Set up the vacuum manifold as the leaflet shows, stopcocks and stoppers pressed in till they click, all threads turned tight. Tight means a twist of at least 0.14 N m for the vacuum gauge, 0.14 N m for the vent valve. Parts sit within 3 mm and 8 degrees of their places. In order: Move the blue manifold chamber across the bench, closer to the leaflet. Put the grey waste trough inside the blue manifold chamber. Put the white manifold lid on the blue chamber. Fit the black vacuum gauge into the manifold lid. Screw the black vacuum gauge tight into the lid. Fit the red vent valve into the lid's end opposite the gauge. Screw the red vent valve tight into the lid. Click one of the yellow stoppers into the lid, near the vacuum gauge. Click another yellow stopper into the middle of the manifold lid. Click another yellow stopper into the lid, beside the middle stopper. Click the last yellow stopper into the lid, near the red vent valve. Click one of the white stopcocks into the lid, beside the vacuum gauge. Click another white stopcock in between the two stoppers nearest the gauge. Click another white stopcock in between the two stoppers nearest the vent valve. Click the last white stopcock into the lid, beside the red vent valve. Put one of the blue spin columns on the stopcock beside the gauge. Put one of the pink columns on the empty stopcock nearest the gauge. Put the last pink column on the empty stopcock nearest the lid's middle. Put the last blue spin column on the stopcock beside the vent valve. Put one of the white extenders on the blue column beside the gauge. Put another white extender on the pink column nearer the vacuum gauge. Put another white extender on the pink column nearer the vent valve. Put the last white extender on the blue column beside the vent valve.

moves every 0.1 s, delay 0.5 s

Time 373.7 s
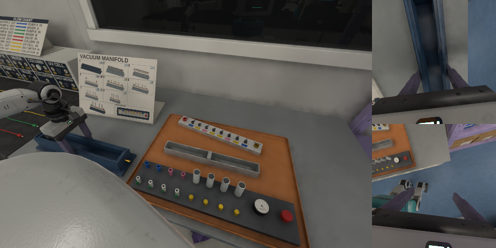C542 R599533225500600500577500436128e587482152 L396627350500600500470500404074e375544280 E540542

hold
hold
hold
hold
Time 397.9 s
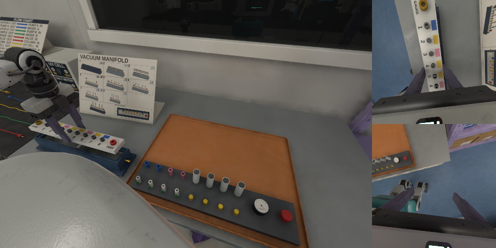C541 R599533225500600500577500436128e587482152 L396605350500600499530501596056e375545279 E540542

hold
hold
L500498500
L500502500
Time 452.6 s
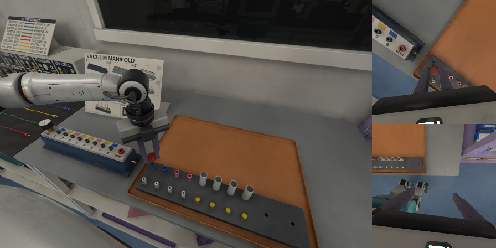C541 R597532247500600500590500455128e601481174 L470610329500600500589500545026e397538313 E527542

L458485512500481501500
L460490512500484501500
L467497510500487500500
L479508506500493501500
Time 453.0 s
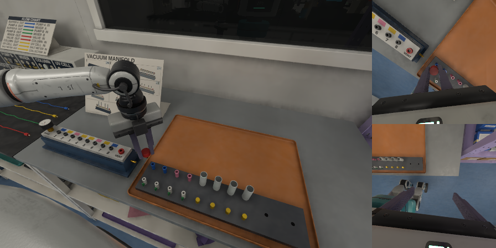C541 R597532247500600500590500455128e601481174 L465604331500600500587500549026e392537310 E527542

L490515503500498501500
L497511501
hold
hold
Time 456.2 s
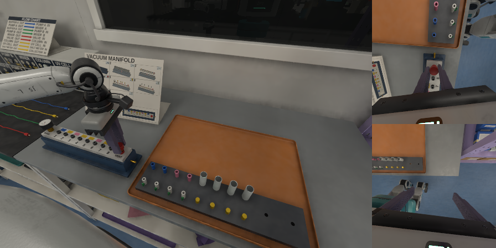C541 R597533247500600500590500455128e601481174 L442606337500600500479500402026e380538295 E527542

L500502501500554500500
L500502501500554500500
L500502501500553500500
L500502501500553500500
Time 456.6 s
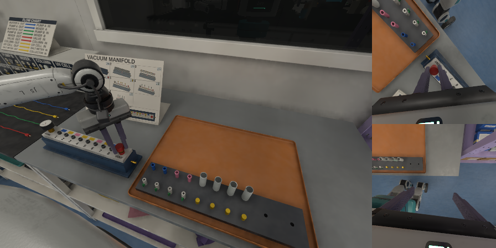C541 R597534248500600500590500455128e601482174 L442607337500600500416500446026e380538295 E527542

L500502501500549500500
L500502501500531500500
hold
hold
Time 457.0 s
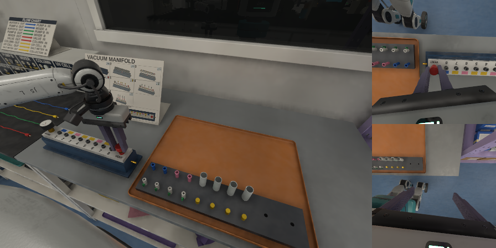C541 R597533247500600500590500455128e601482174 L442607337500600500403500524026e380538295 E527542

hold
L500500500500500500500
hold
hold
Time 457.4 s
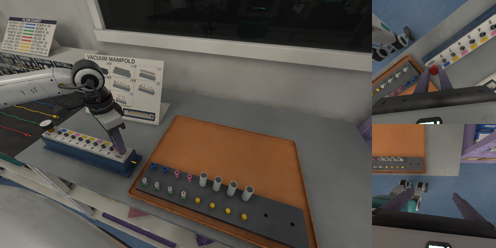C541 R597533247500600500590500455128e601482174 L442607337500600500431500573026e380538295 E527542

hold
L500500500500500500510
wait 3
L500501501500491500500
L500501501500470500500
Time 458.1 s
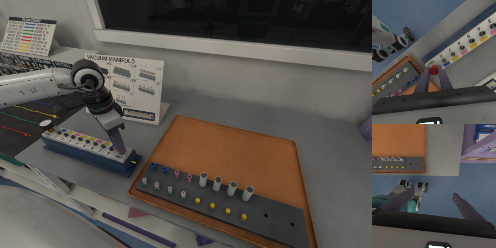C541 R597533247500600500590500455128e601482174 L442607337500600500432500573026e380538295 E527542

L501501500500452500500
L501501500500445500500
L500500500500445500500
L500500500500445500500
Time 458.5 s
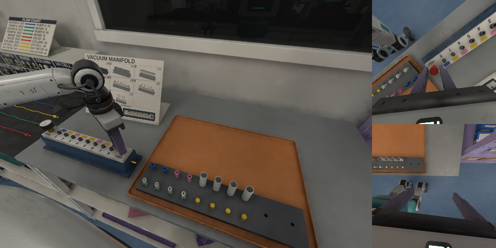C541 R597533247500600500590500455128e601482174 L442607337500600500432500573036e380538295 E527542

L500500500500444500500
L500500500500444500500
L500500500500445500500
L500500500500445500500
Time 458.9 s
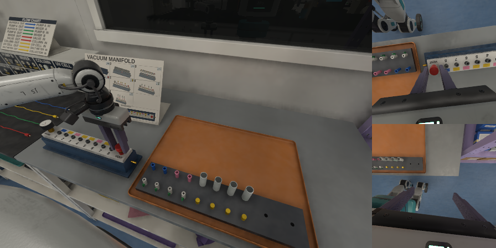C541 R597533247500600500590500455128e601482174 L442608337500600500402500520036e380539295 E527542

L500500500501445500500
L500500500500445500500
L500500500500445500500
L500500500500444500500
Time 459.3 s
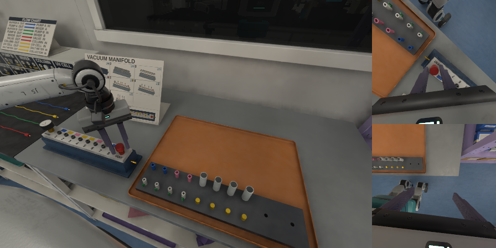C541 R597533247500600500590500455128e601482174 L442608337500600500419500441036e380539295 E527542

L500500500501444500500
L500500500500445500500
L500500500500445499500
L500499500500445500500
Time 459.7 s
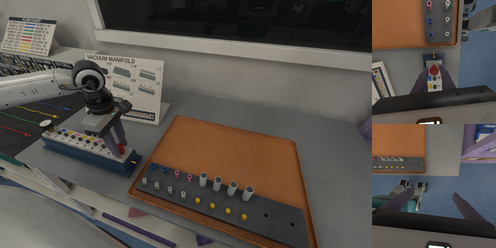C541 R597533247500600500590500455128e601482174 L442608337499600500489500401036e380539295 E527542

L500499500500445500500
L500500500500444500500
L500501500500444500500
L500500500500445500500
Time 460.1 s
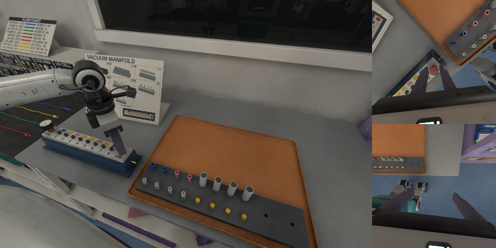C541 R597533247500600500590500455128e601482174 L442608337499600500566500425036e380539295 E527542

L500500500500445500500e499497500
L500500500500445500500
L500500500500445500500
L500500500500444500500
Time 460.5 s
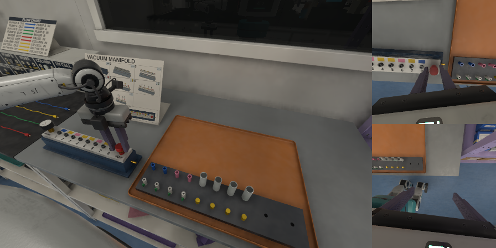C541 R597533247500600500590500455128e601482174 L442607337500600500600500499036e380539295 E527542

L500499500500444500500
L500500500500445500500
L500500500500454500500
L500500500500475500500
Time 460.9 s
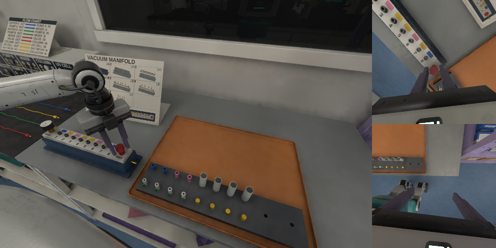C541 R597534247500600500590500455128e601482174 L442608337500600500568500573036e380539295 E527542

hold
L500500500500499500500
L500500500500500500464
hold
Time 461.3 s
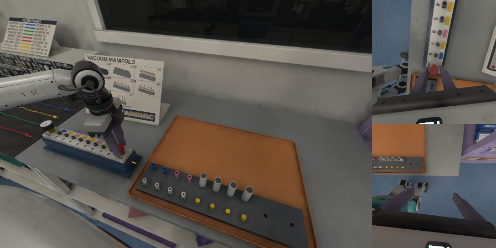C541 R597534247500600500590500455128e601482174 L442608337500600500492500600036e380539295 E527542

hold
hold
hold
hold
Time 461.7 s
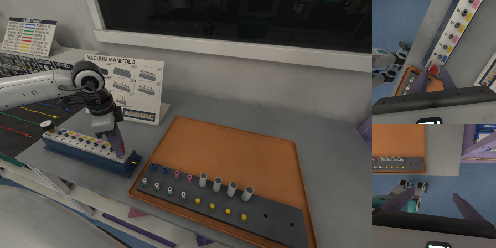C541 R597534247500600500590500455128e601482174 L442608337500600500470500595036e380540295 E527542

L500500500500508500500
L500500500500530500500
L500500500500548500500
L500500500500554501500
L500500500500555501500
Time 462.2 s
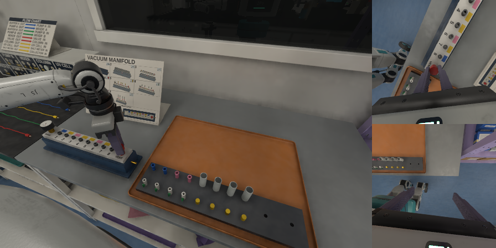C541 R597534247500600500590500455128e601482174 L442608337500600500470500595026e380540295 E527542

L500500500500556500500
L500500500500556500500
L500500500500555501500
L500500500500555501500
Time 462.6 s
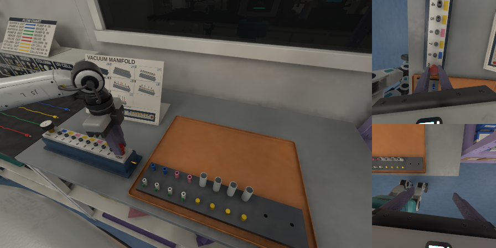C541 R597534247500600500590500455128e601482174 L442608337500600500519500598026e380540295 E527542

L500500500500555500500
L500500500500555500500
L500500500500556501500
L500500501500556500500
